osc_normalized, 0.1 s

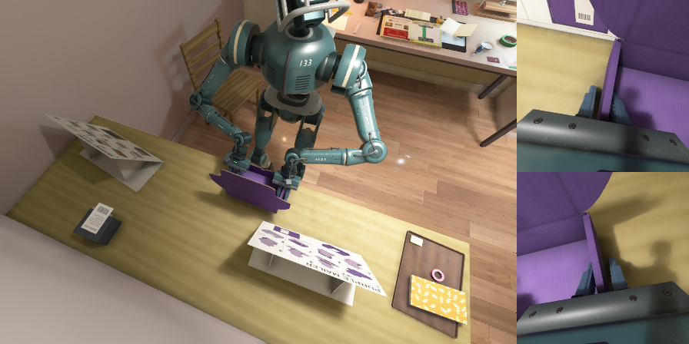R 479 -114 25, 60 -5 -80, -4 -100 4, 24. L 480 131 23, 58 5 -81, 0 -100 -6, 24. Base. Camera 854 187 1007, -41 -18 -89, -38 93 -2

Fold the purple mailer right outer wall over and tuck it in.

[0.000, 0.000, 0.000, 0.000, 0.000, 0.000, 0.56, -0.002, 0.003, 0.000, 0.020, -0.002, -0.006, 0.56, 0.000, 0.000, 0.000]
